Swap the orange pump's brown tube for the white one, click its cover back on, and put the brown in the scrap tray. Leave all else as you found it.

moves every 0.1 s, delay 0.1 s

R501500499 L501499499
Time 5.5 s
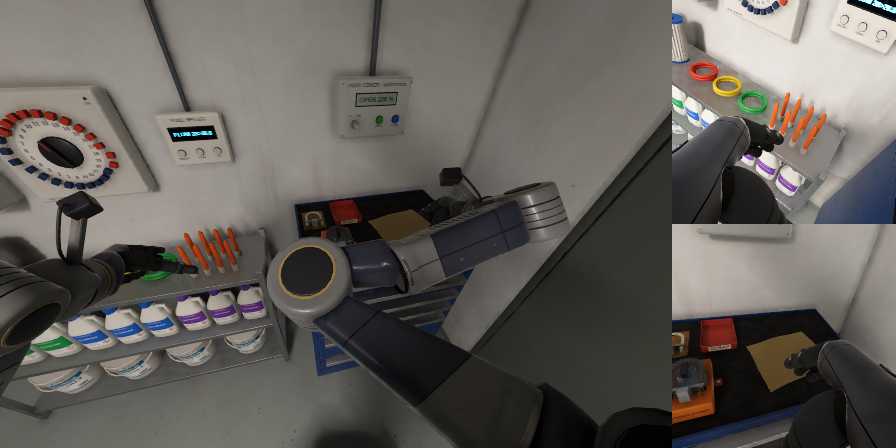C538 R551583352457586527540491591096t515488623i521606624m504606625r487607622l472604602e494556291 L421582326542569560587489452096t515512623i521394624m504394625r487393622l472396602e380597244

Rm500498500
Ri498500500m500481499r500489501l500498501
Ri496500500m500456485r500458494l502476507
Ri495500500m502444462r502436467l506446496
Rm502458456r503449447l507439468
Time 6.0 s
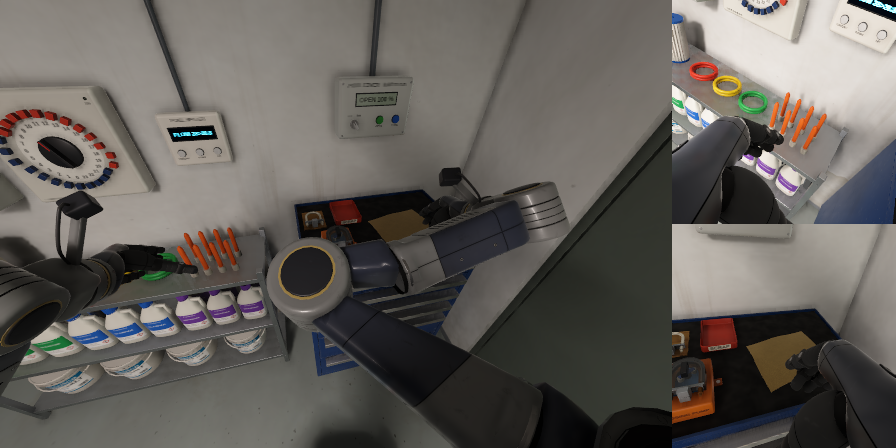C538 R551583352457586527540491591086t515488623i518605624m504573618r487578620l473590608e494556291 L421582326542569560587489452096t515512623i521394624m504394625r487393622l472396602e380597244

Ri498500500m502482468r502476456l504462454
Rl502488463
Rm500499494l500500483
Rm500500496r500501495l501500494
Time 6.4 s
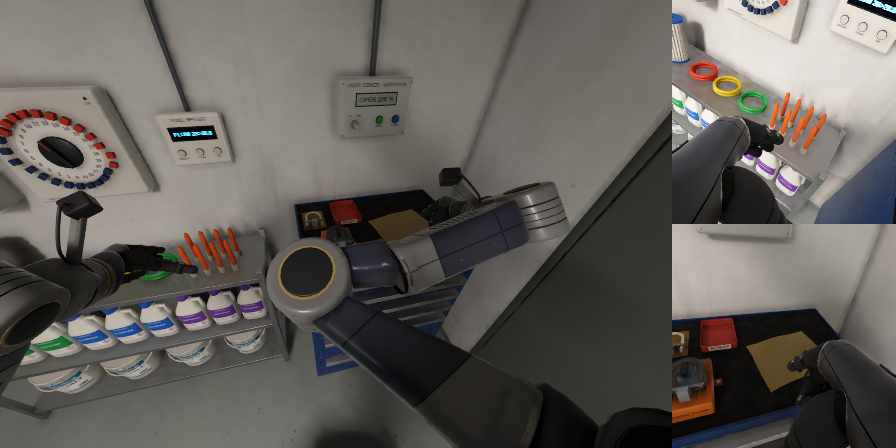C538 R551583352457586527540491591072t515488623i516605624m506544578r490539571l478539563e494556291 L421582326542569560587489452096t515512623i521394624m504394625r487393622l472396602e380597244

Rr500500498 Lm500502500
Rr500500498 Li498500500m500519499r500511501l500502501
Rr500500499 Li496500500m500544485r500542494l502524507
Li495500500m502555462r502564467l506554496
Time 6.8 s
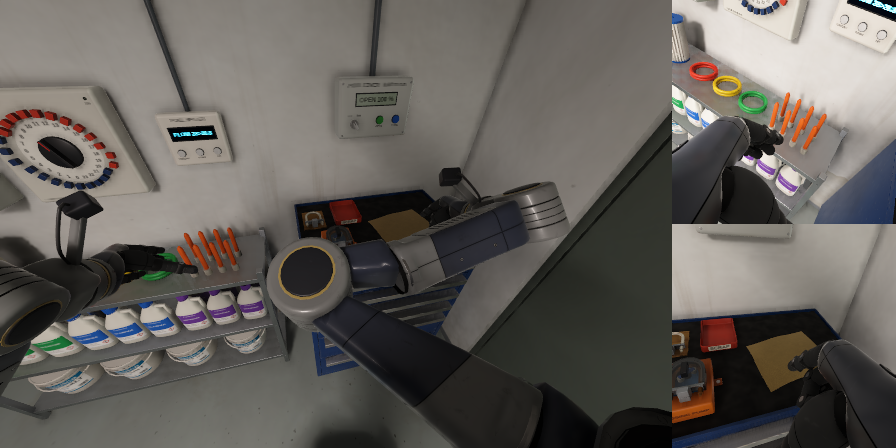C538 R551583352457586527540491591072t515488623i516605624m506544575r490540568l479539560e494556291 L421582326542569560587489452096t515512623i520394624m504406625r487400622l472397603e380597244

Lm502542456r503552448l507561468
Rr500500499 Li498500500m502518468r502524456l504538454
Ll502512463
Lm500501494r500500495l500500483
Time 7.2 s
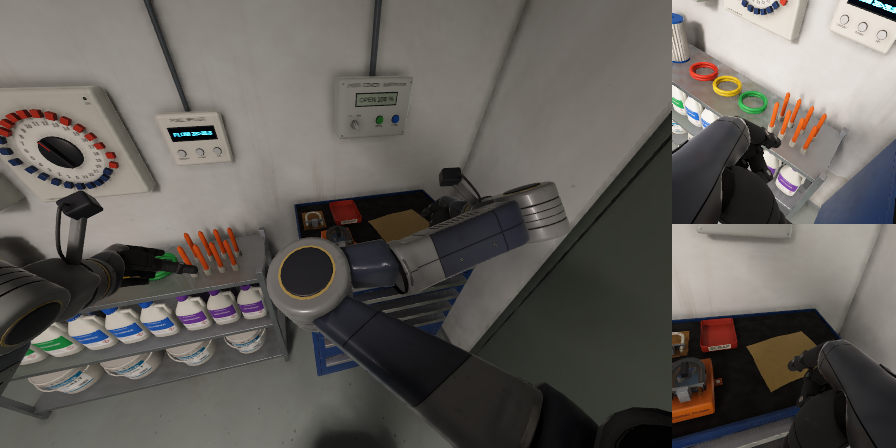C538 R551583352457586527540491591072t515488623i516605624m506544575r490540567l479539559e494556291 L421582326542569560587489452071t515512623i516396624m506456580r490460572l478462570e380597244

Lm500500496r500499495l501500495
Lr500500498 B503498501
Lr500500498l500500499 B510492504
Lr500500498l500500499 B521484509
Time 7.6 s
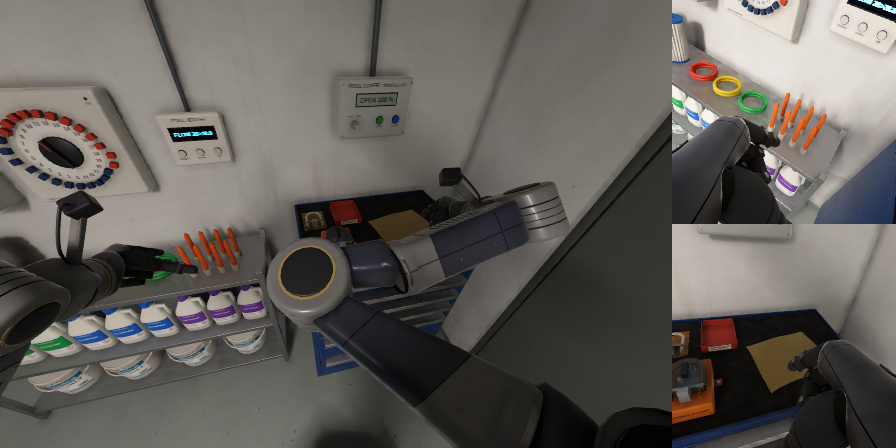C538 R551583352457586527540491591072t515488623i516605624m506544575r490540566l479539559e495556292 L421582326542568560587489452072t515512623i516394624m506456575r490460568l479461560e381597244

Lr500500498 B531476513
B539470516
B545466518
R502500501 B549463520
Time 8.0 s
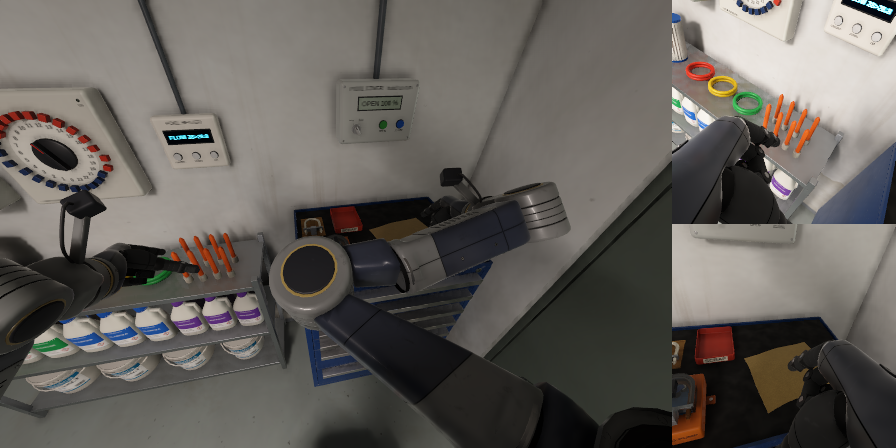C538 R552583352457586527540491591072t515488623i516605624m506544575r490540566l479539559e494556290 L422582327542569560587489452072t515512623i516394624m506456575r490460566l479461559e379596243

B550462521
B549463521
B546466519
B540470517
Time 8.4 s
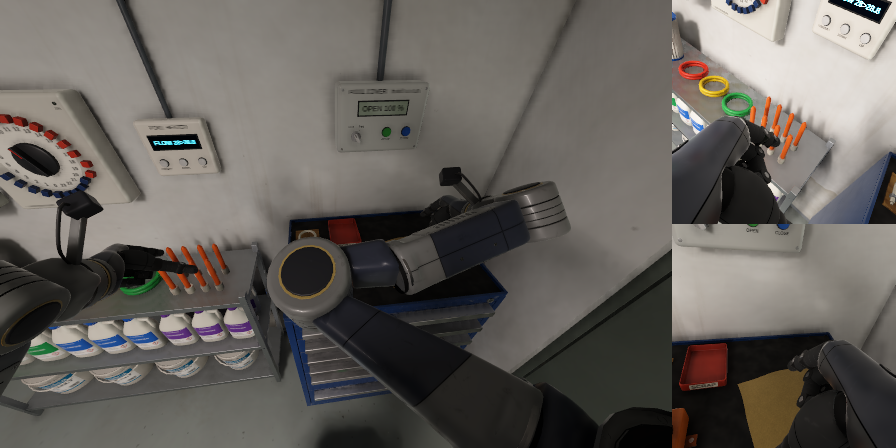C538 R551583352457586527540491591072t515488623i516605624m506544575r490540566l479539559e493556288 L421582326542569560587489452072t515512623i516394624m506456575r490460566l479461559e378597242

B532475513
B523482509
B513490505
hold
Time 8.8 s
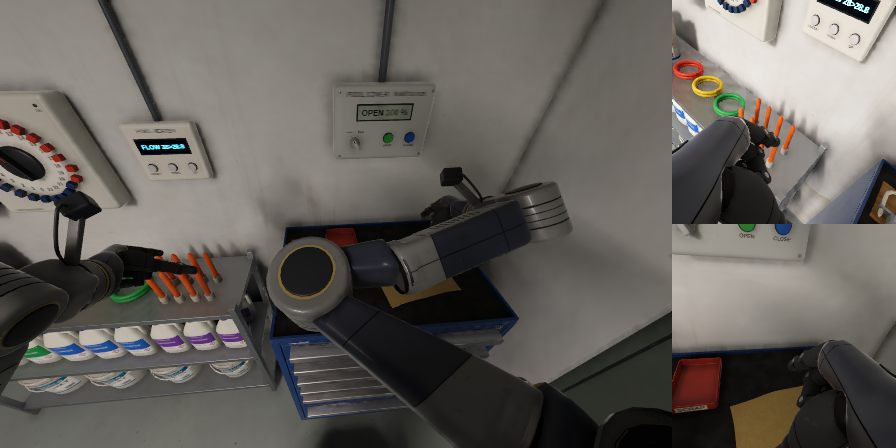C538 R551583351456586527540492591072t515488623i516605624m506544575r490540566l479539559e493556289 L421582325541569559587489452072t515512623i516394624m506456575r490460566l479461559e379597241

hold
hold
hold
hold
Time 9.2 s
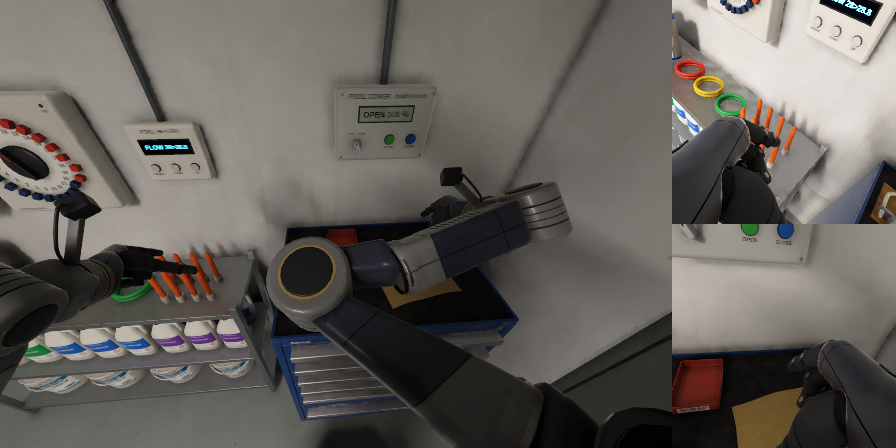C538 R551582352457586527540491591072t515488623i516605624m506544575r490540566l479539559e495556292 L421582326542568560587489452072t515512623i516394624m506456575r490460566l479461559e381597244

L504500502
hold
hold
hold
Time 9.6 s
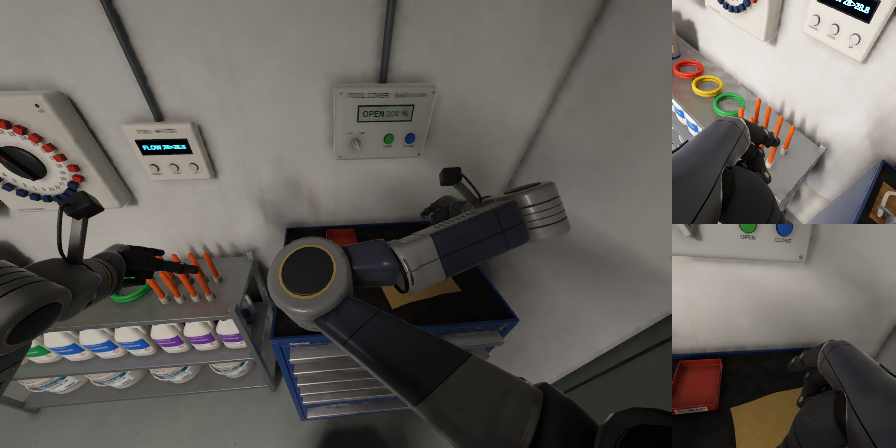C538 R551583352457586527540491591072t515488623i516605624m506544575r490540566l479539559e494556291 L421582326542569559587489452072t515512623i516394624m506456575r490460566l479461559e380597243

hold
hold
R504498501501500499500
R507493503503500498500
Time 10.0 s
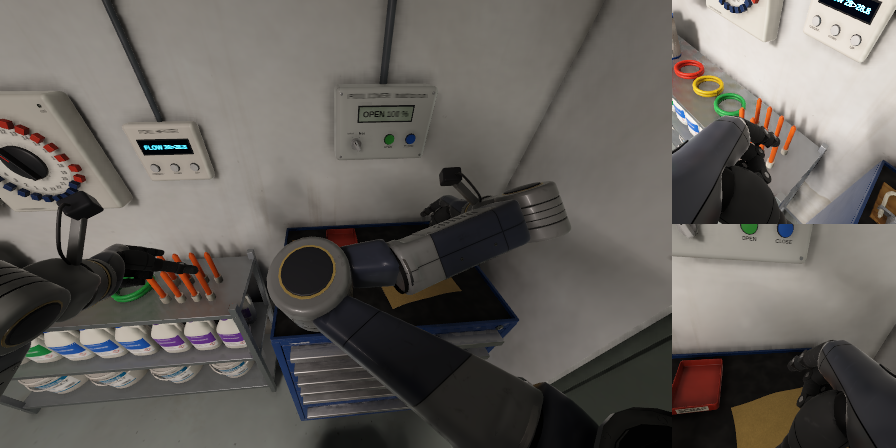C538 R552583352457586527540491591072t515488623i516605624m506544575r490540566l479539559e495556291 L421582326542569560587489452072t515512623i516394624m506456575r490460566l479461559e381597244

R509486504506499496500e504506506
R512480505509498493500e507510509
R514475507511498491500e509513511
R516469508513497488500e512513513
